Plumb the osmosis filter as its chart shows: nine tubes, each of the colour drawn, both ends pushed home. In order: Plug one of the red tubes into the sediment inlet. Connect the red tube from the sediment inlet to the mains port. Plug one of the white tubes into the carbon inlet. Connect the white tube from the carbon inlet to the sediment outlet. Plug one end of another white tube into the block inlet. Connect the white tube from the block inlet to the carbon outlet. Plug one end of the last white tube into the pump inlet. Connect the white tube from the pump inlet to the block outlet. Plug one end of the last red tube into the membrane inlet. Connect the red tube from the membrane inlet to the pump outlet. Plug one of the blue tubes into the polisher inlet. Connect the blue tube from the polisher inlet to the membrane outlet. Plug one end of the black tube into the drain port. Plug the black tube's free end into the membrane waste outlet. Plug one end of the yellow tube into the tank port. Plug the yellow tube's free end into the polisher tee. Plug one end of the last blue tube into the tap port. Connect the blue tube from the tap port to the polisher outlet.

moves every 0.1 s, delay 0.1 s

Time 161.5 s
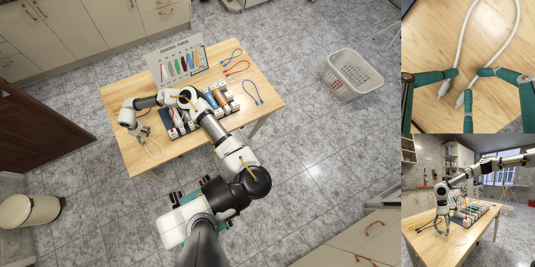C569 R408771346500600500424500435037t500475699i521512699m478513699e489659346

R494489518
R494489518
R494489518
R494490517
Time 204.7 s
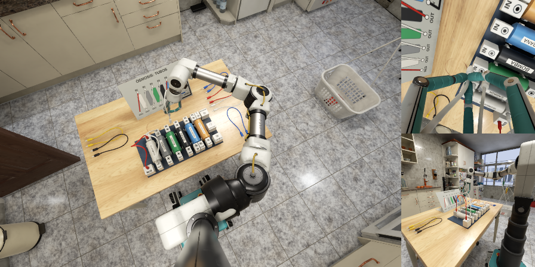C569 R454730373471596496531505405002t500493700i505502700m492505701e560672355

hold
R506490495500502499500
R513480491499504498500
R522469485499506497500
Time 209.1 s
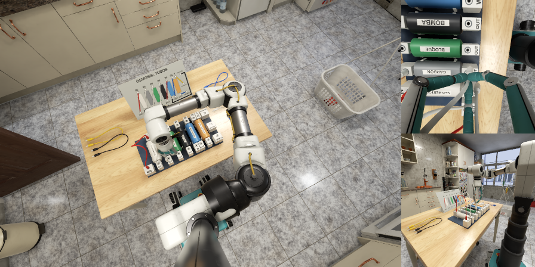C569 R460736316500600500508500400002t500493700i505502700m492505701e536669359

R522496519500455500500
R519497520500455500500
R517497519500455500500
R514498519500455500500
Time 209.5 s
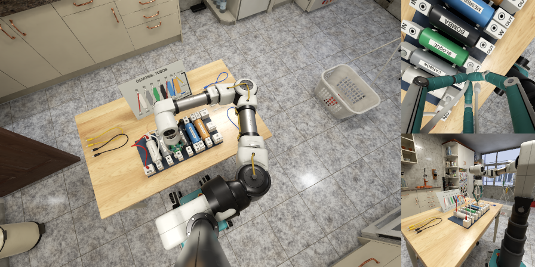C569 R466735323500600500557500418002t500493700i505502700m492505701e547666359

R512498519500455500500
R508498520500455500500
R505498520500455500500e519492499
R501498520500455500500e513493499
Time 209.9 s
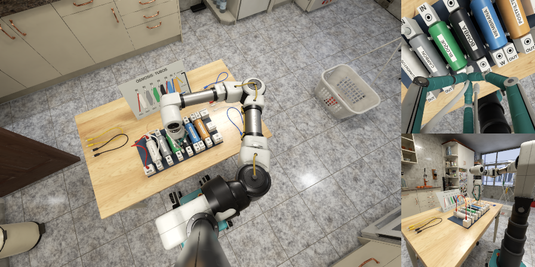C569 R470734329500600499587500451002t500493700i505502700m492505701e552665358

R499499519500455501500e510493499
R496499519500455500500
R494499519500455500500
R492499519500455500500
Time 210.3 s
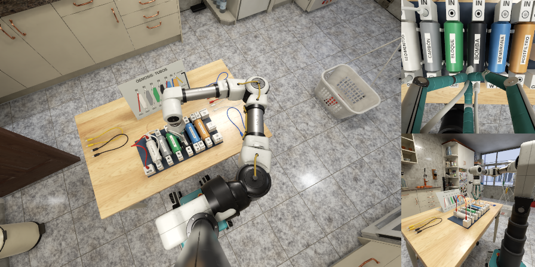C569 R469734336500600499600500501002t500493700i505502700m492505701e555662358

R489499518500455501500
R487499517500455501500
R485499517500455501500
R483499517501455500500
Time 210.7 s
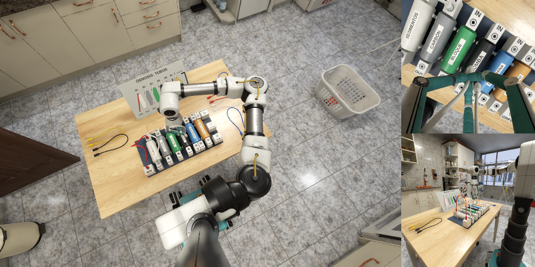C569 R466734342500600499586501550002t500493700i505502700m492505701e553661358

R482500517501455500500
R481500517501455500500
R480500516500455501500
R479501516500455501500
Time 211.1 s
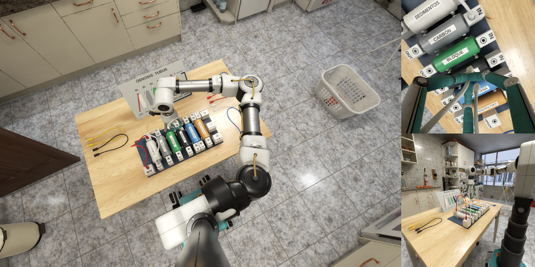C569 R460735348501600499550501587002t500493700i505502700m492505701e548661359

R479502515500455501500e483497501
R479503515501455500500
R479504514501455500500
R480505513501455500500
